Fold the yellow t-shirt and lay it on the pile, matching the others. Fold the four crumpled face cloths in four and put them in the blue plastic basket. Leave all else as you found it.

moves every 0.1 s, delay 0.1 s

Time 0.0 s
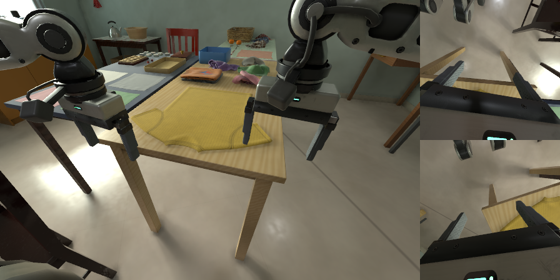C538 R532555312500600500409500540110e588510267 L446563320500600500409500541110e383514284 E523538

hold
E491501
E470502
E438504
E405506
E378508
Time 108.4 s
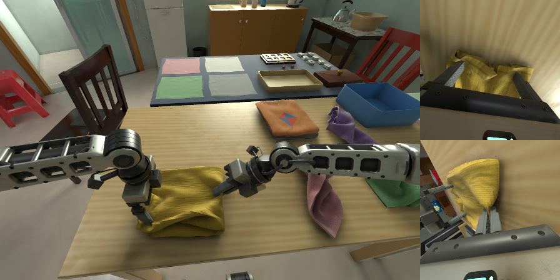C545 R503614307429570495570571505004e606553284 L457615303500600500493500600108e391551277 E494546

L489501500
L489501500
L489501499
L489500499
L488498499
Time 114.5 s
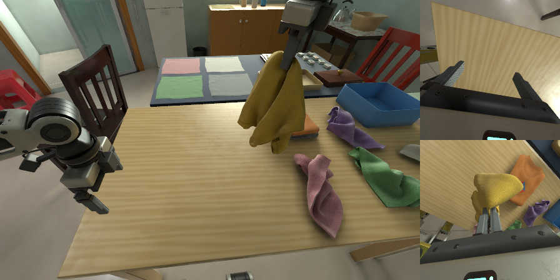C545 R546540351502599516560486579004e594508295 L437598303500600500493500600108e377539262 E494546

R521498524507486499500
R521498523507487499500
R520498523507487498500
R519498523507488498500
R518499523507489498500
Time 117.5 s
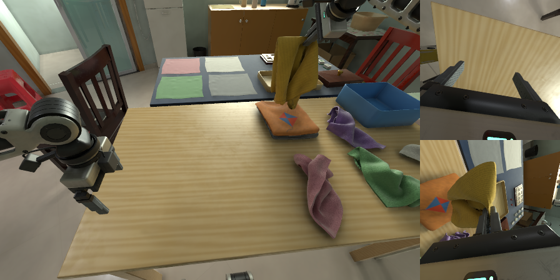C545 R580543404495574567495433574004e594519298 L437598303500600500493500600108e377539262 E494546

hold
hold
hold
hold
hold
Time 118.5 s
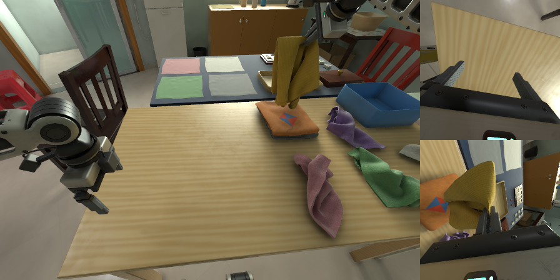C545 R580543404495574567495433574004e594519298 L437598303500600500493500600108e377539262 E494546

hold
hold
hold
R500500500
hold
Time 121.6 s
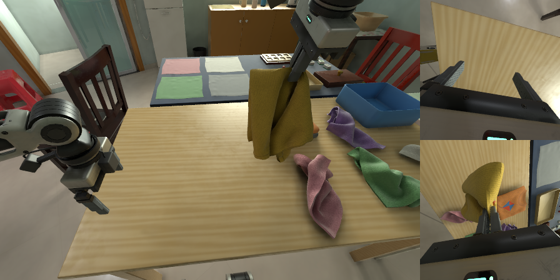C545 R543542336499596527493473596004e604511287 L437598303500600500493500600108e377539262 E494546

R483503463494500500500
R483505463494500499500
R484506462494499499500e494493502
R484507463494499500500
R484508464494500500500
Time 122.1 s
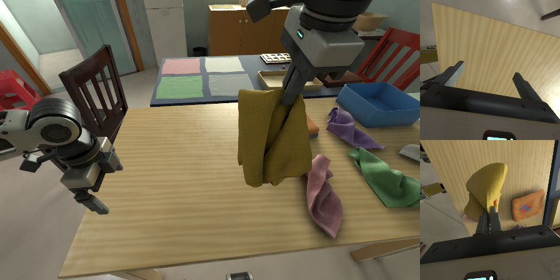C545 R534544316499599517493483598004e602508289 L437598303500600500493500600108e377539262 E494546

R484509467494500500500
R484509470494500500500
R485509474494500500500
R486510479495500500500
R486511485495500500500
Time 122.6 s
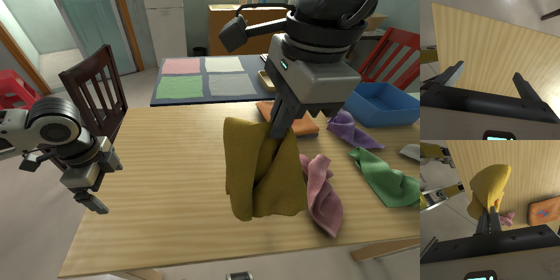C545 R525548299500600507493493600004e596506292 L437598303500600500493500600108e377539262 E494546

R487512490494500499500
R488514495495500499500
R488517498495500500500e490505508
R489521499495500500500e491507508
R490524499495500500500
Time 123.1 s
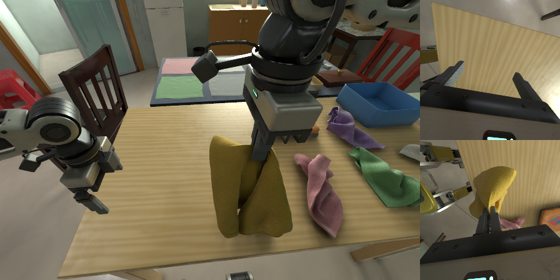C545 R518556294501600497493503600004e589508298 L437598303500600500493500600108e377539262 E494546

R492525499496500500500
R493525500496500500500
R494523502495500500500
R495521505494500500500
R495520510494500499500
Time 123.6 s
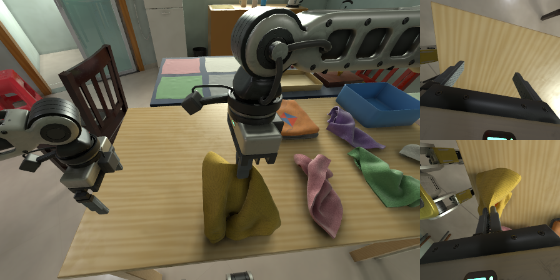C545 R514569294501599488493512599004e585515302 L437598303500600500493500600108e377539262 E494546

R495519515494500499500
R495519518494500500500
R495519521494500500500
R495519523494500500500
R495519524493500499500
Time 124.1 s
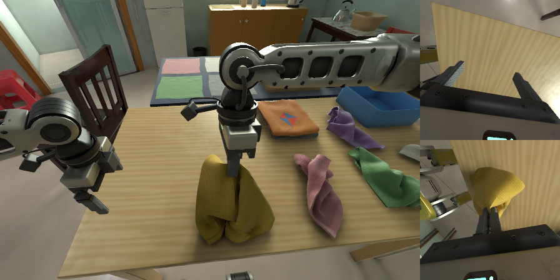C545 R511580302502597477493523597004e581523305 L437598303500600500493500600108e377539262 E494546

R496518524494500499500
R496518524494500500500
R496518522494500500500
R496518520495500499500
R497518519495500499500
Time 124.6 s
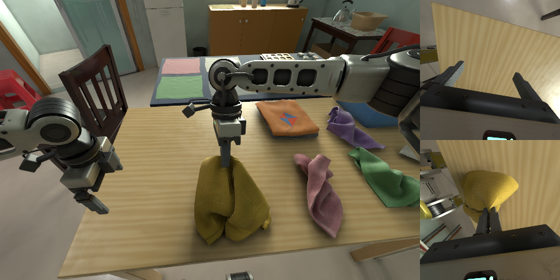C545 R509590315502594465493535593004e574531308 L437598303500600500493500600108e377539262 E494546

R497518518495500500500
R497519518495500500500
R497520519495500500500
R496519519495500499500
R497518517495500499500
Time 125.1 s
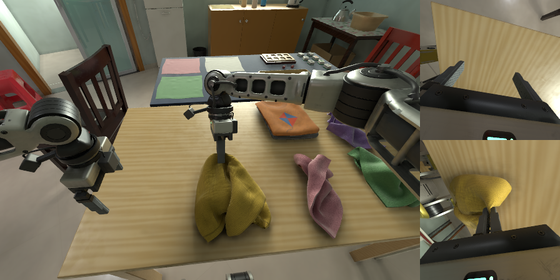C545 R507601326503589455493545589004e564538310 L437598303500600500493500600108e377539262 E494546

R497517515495500500500
R498515514496500500500
R499512511497500499500
R499508507498500499500
R499505504
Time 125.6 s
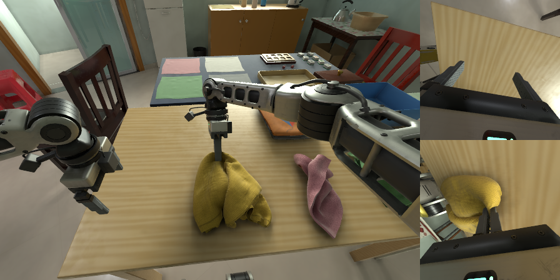C545 R506609334504585447494553585004e548545309 L437598303500600500493500600108e377539262 E494546

hold
hold
hold
hold
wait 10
L506497498500497500495
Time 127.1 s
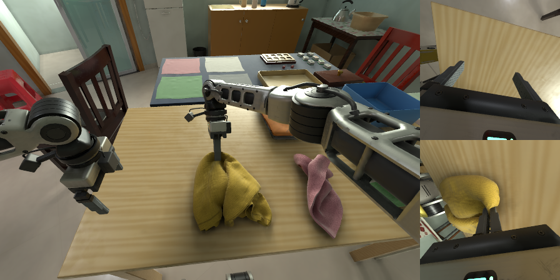C545 R506610335504585447494553585004e547545309 L437598303500600500493500600108e377539262 E494546

L513494496500493500486
L519491495500490500500
L522490493500488500489
L525489492500487500500
L528488491500485500488
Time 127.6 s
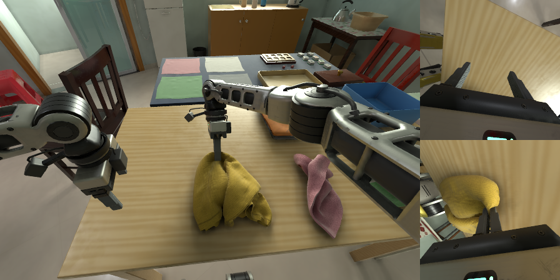C545 R506610335504585447494553585004e547545309 L446594300500600500477500597083e380539267 E494546

L530488492500484500500
L531488492500483499490
L531489492500482499500
L531491492500482500491
L529493494499483500500
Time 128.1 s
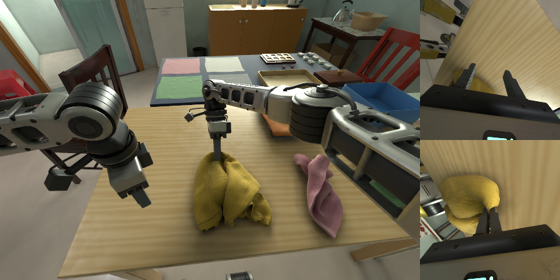C545 R506610335504585447494553585004e547545309 L462587295500600501448499585053e390539279 E494546

L527495495499484500494
L525497496500484500500
L525498497500484500494
L524499498500484500500
L523500499500483500495e521497513
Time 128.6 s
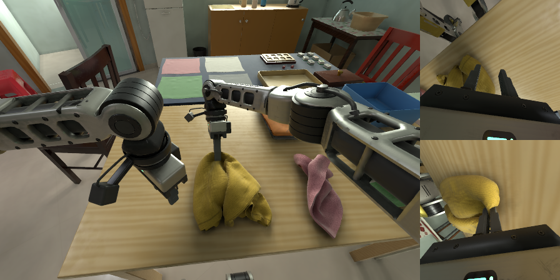C545 R506610335504585447494553585004e547545309 L476585293500600500425500566040e404540290 E494546

L522501499500483499500e521497511
L522501499500483499495e521503509
L521501499500482500500e522503509
L521501500500482500496
L521501500500483500500
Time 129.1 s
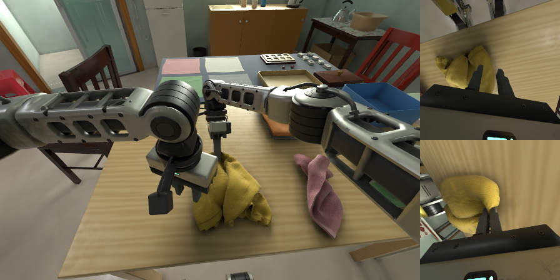C545 R506610335504585447494553585004e547545309 L488585292500600500407500537026e416540296 E494546

R500499500 L520501499500483500497
L518502499500483500500
L517501500500484500497
L516501500500486500500
L514501500501487499500
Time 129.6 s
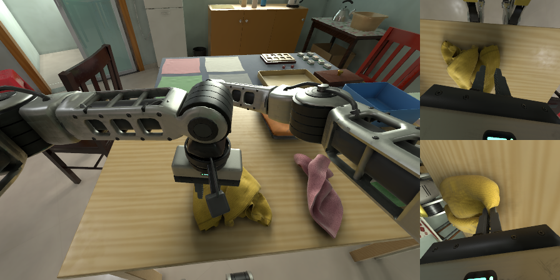C545 R506610334504585447494553585004e547545309 L499586292499600500400499507020e427541299 E494546

L510501500501490499500
L507500500500493500500
L504500500500496500500
hold
hold
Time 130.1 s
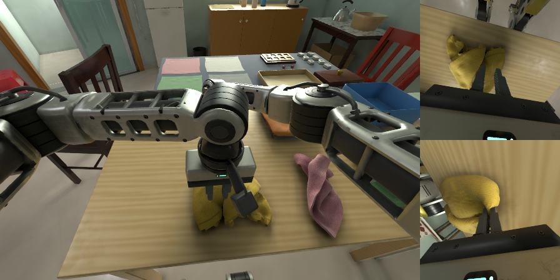C545 R506610335504585447494553585004e547545309 L503586292500600500400500493020e432541300 E494546

hold
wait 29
R500500500500500500517
R500501500 L498500500500502500500
R500502501500500500518 L497500500500504500500
L496501500500505500500
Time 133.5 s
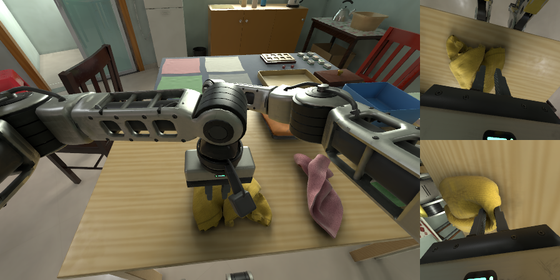C545 R506610335504585447494553585022e547545309 L502586292500600500400500495020e431541300 E494546

R500500501 L495501500500506500503
R500496503502500501500 L493501500500507500500
R500491505505500501500 L492501500500508500500
R501487507508499501503 L492501499500509500500
R501484508509499502504 L492501499500510500500
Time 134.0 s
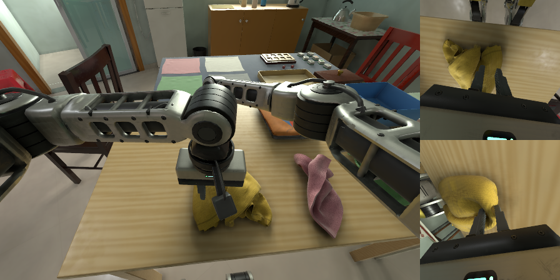C545 R506608336504587452493549587025e549544309 L499587292500600500400500508023e428541299 E494546

R502482508509499502500 L491502500500511500500
R502483506510498502500 L491502500499512500504
R504483502510496502500e521481501 L490501500500512500500
R506482499509494502504 L490501499500512500500
R510482495508491502500 L490502499500512501500
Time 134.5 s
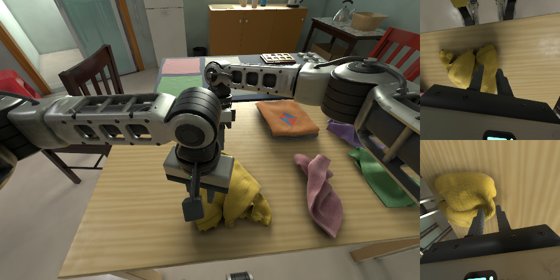C545 R508599339502595469487531594030e559536310 L494588292500600500404500529027e423542298 E494546

R513483492508488503503 L490502499500513501504
R514483490508486503500 L490501500500513500500
R515483488508485503500 L490501500500512500500
R515484487507484503500 L491502500500510500500
R516486487506483503504 L492502500500510500500
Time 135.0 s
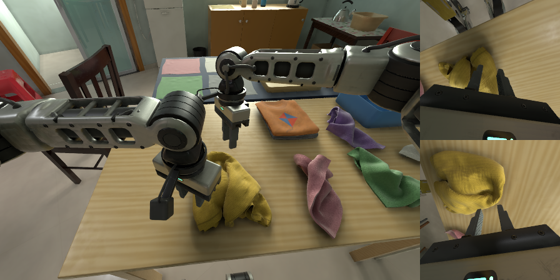C545 R515590334503599485463515592033e574528308 L488589291500600500414500551031e417542296 E494546

R516487487506483502500 L492501500500510500500
R515488487505483502500 L492501499500509500504
R515489486504483502500 L492501499500509500500
R515491485504483502503 L492501500500509500500
R515492484503483502500 L493501500500509500500
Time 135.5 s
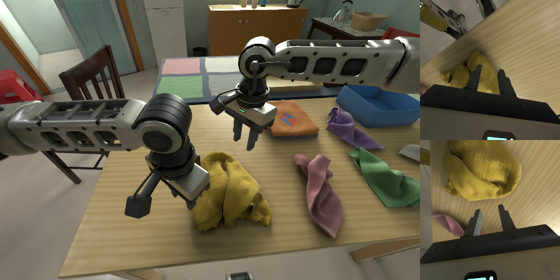C545 R523583326501600496435504576040e588524302 L484589291500600500424500566035e413541294 E494546

R514494483502483501500 L493501500500509500500
R513497482501482500500 L493501500500509500500
R511499481500482500500 L492501500500508500503
R510500480500482500500 L493501499500507500500
R510502479500482500500 L495501499500507500500
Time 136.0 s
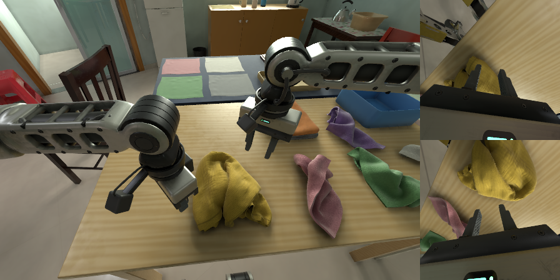C545 R530581316500600500413500550040e598523295 L480590291500600500436500577038e408541292 E494546

R510503479499483500500 L496501500500506501500
R509503479499483500500e512499490 L496501500500504501500
R509503478500482500500 L497500500500503500500
R508504478500482500500 L498500500
R507504478499483500500 L499500500500501500500
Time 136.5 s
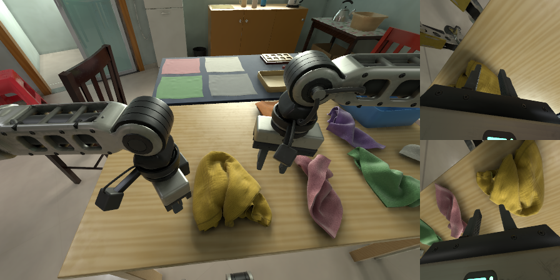C545 R535582305500600500402500518040e605523290 L478590291500600500443500582038e406541291 E494546

R507504480499484500500
R506504483500486500500
R504503487500490500500
R502502493500495500500
hold
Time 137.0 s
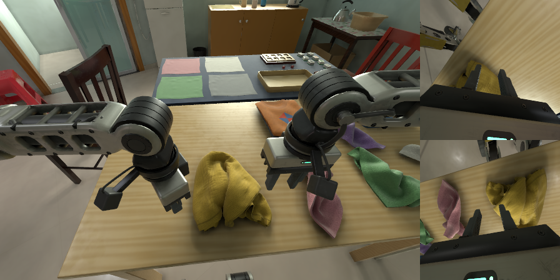C545 R538584295500600500400500493040e609525285 L478590291500600500444500583038e406541291 E494546

hold
hold
R494502498 L499500500500497500500
R489505495 L497501499500494500500
R485509492 L496501498500491500500
R482511491 L496501498500489500500
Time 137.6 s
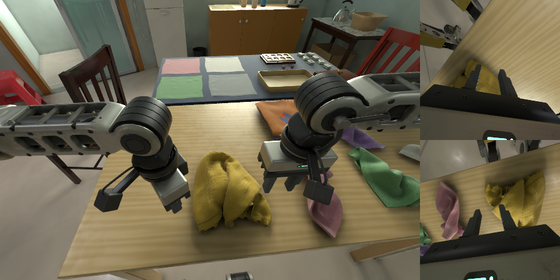C545 R535585294500600500400500493040e607525287 L477590291500600500440500580038e405541290 E494546

R480513490e477502519 L495501498500487500500
R478515490 L494502497500485500500
R479515490500500500500 L494502497500483500500
R480516490 L494502497500483500500
R481516492 L494501497500483500500
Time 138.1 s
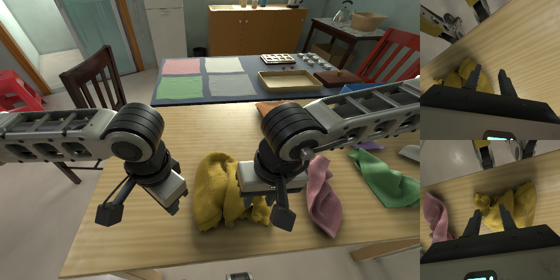C545 R524593289500600500400500493040e595529298 L474592289500600500421500562038e403543289 E494546

R482516493 L493502497500483500500
R484516494 L493502497500484500500
R486517496 L494501497500484500500
R489518497 L494501497500484500500
R491518498 L495502497500486500500
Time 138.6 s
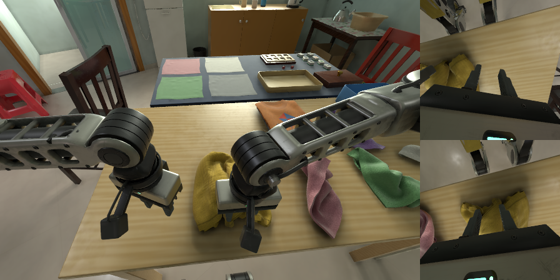C545 R515602286500600500400500493040e584535304 L471593288500600500406500534038e399544286 E494546

R493517498 L495502498500488500500
R495517499 L496501498500490500500e496497498
R497516500 L497500498500492500500
R499514500 L498500499500494500500
R500513499e498504500
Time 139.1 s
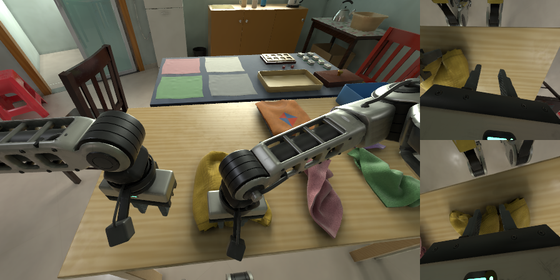C545 R512611285500600500400500493040e579541305 L468593287500600500401500513038e397543284 E494546

R500512500
R500509501
R500506500
hold
R500501500
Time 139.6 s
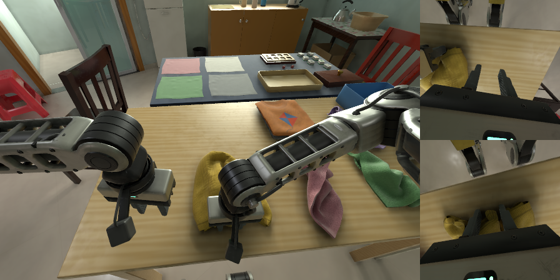C545 R511617285500600500400500493040e578544305 L468593287500600500401500510038e396543284 E494546

hold
hold
R500500500500500500490
R500500501500500500490
R499500502500500500490
R499500502500500500490
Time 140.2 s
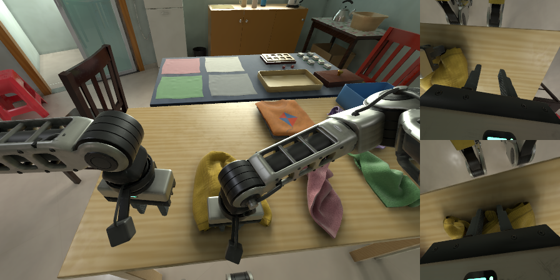C545 R511617285500600500400500493030e578544305 L468593287500600500401500510038e396543284 E494546

R499500502500500500490
R499500502500500500490
R499500502500500500495
R499500501500500500495
hold
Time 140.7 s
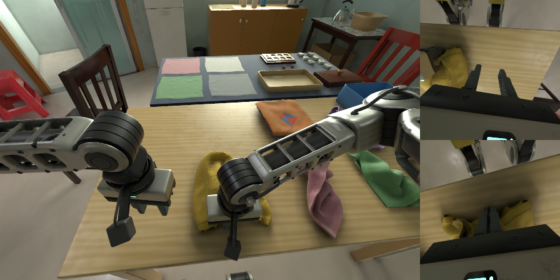C545 R511617286500600500400500493004e578544305 L468593287500600500401500510038e396543284 E494546

hold
hold
R502496500
R504491501
R506486501
R507484501
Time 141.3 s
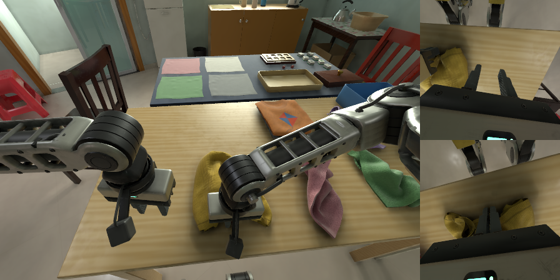C545 R512614286500600500400500493004e579542305 L468593287500600500401500510038e396543284 E494546

R509484501
R510485501
R513487502
R516489503
R520490504
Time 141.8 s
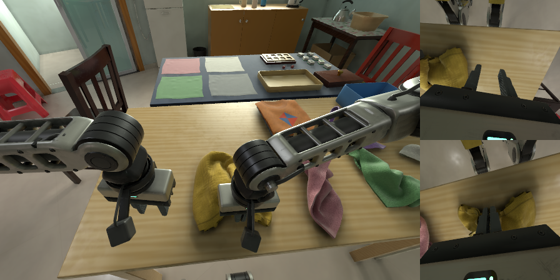C545 R518606287500600500400500493004e586537303 L468593287500600500401500510038e396543284 E494546

R523490504
R524490506
R525491506
R524492506
R522493506
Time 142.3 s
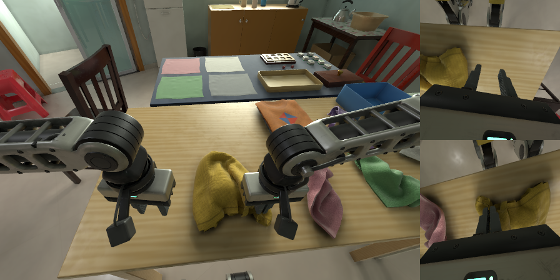C545 R531601290500600500400500493004e600532294 L468593287500600500401500510038e396543284 E494546

R518495505
R514497503
R507499502
R502499501
hold
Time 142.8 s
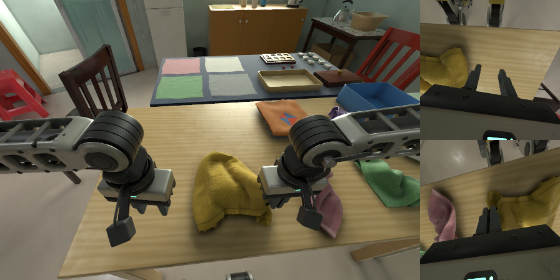C545 R538599292500600500400500493004e608530286 L468593287500600500401500510038e396543284 E494546

R500500500
hold
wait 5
L507503500500498500500
L514507500500496500500
L521510500499495500500
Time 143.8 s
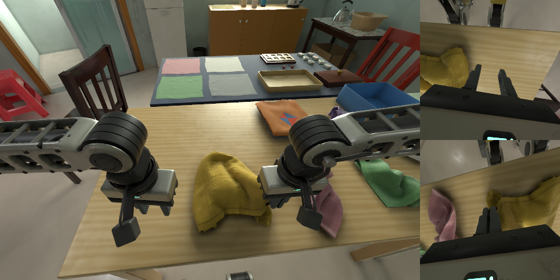C545 R538599292500600500400500493004e609530286 L470593287500600500400500508038e397544285 E494546

L525511500500495500503
L527513500500495500500
L528514500500494500500
L527515500500494500500
L524515500500495500500
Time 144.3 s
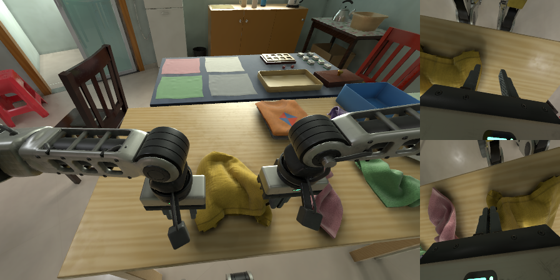C545 R538599292500600500400500493004e608530286 L484600286499600500400499498041e411550291 E494546

L519514500500496499500
L515514500
L510514500
L506513500
L504514500
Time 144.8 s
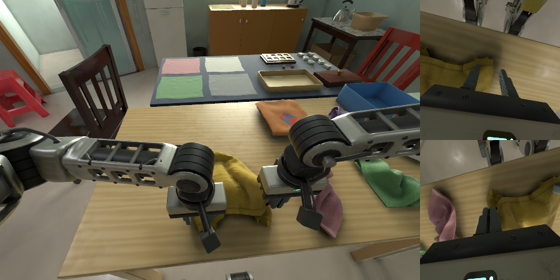C545 R538599292500600500400500493004e608530286 L493608286500600500400500493041e420555293 E494546

L504515499500499500500
L504513500
L503512500
L502510500
L501507500
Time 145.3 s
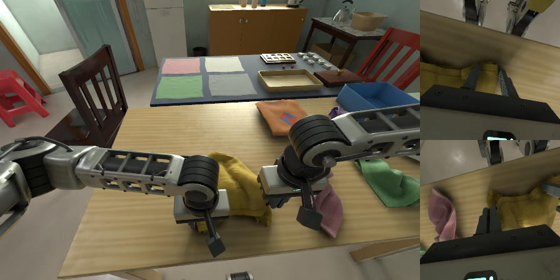C545 R538599292500600500400500493004e608530286 L495615286500600500400500492041e423559292 E494546

hold
L500502500
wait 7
L499502500500500501490
L499502500500500501490
hold
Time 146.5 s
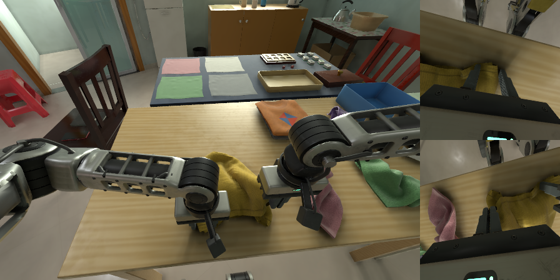C545 R538599292500600500400500493004e609530286 L495616286500600500400500493036e423560292 E494546

L499502500500500500503
L498502500500500500493
L499502500500500501490
L499502500500500501500
hold
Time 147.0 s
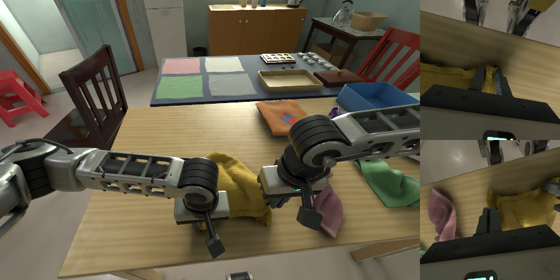C545 R538599292500600500400500493004e608530286 L495616286501600500400501493025e422560292 E494546

L498502500500500500493
hold
hold
L498502500500500501491
L498502499500500501491
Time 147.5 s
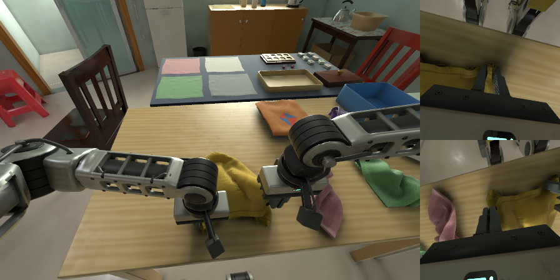C545 R538599292500600500400500493004e608530286 L495616286501600500400501493018e422560292 E494546

L498502499500500501495
L498502500499500501495
L497502500
hold
hold
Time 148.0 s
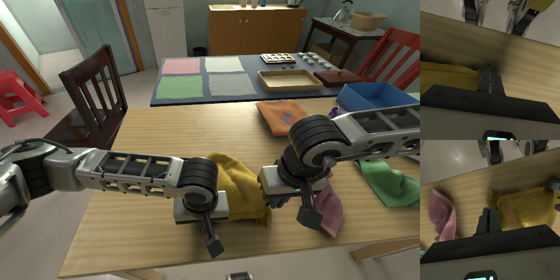C545 R538599292500600500400500493004e608530286 L494616286500600500400500493005e422560292 E494546

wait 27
R501500501 L497498500
R501499502 L494492501e495492502
R501497503 L492486502
R501496504 L492482502
R502495504 L491479503
